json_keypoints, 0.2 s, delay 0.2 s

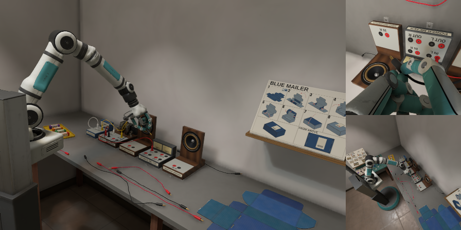R 535 -369 248, 17 -46 -87, 94 34 1, 20, tips 0 24 109, 9 -6 143, -16 -18 82, -5 4 143, -16 -5 147. Base. Camera -771 -934 787, 91 29 -30, 33 -94 9
{"arm": {"points": [514.4, -312.9, 351.9, 516.1, -375.4, 247.5, 553.8, -361.8, 247.7], "thumb": [0.0, 23.6, 109.3], "index": [9.2, -5.8, 143.0], "middle": [-15.6, -18.4, 81.5], "ring": [-4.8, 4.3, 142.6], "little": [-15.8, -5.3, 146.8]}, "base": [0.0, 0.0, 0.000]}

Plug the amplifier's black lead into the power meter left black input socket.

{"arm": {"points": [546.5, -348.5, 334.2, 560.2, -385.0, 219.0, 598.3, -377.1, 227.9], "thumb": [0.0, 28.3, 99.9], "index": [0.0, 0.9, 136.0], "middle": [-12.2, -16.5, 92.8], "ring": [3.0, -2.9, 135.7], "little": [-15.4, -5.0, 146.6]}}
